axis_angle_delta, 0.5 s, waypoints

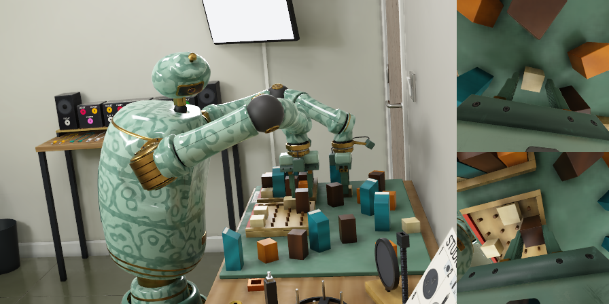R 459 43 87, 1 0 -100, 100 1 1, 37. L 584 230 41, 1 0 -100, -5 -100 0, 54. Base. Camera 608 -1713 638, -19 95 -23, 98 17 -10

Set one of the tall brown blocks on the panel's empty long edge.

right position: 0.0 0.0 -0.1; rotation: -1.00 -0.06 -0.01 0.5; gripper: 5.4
left position: 0.2 0.0 -0.1; gripper: 1.4
base: 0.0 0.0 0.0
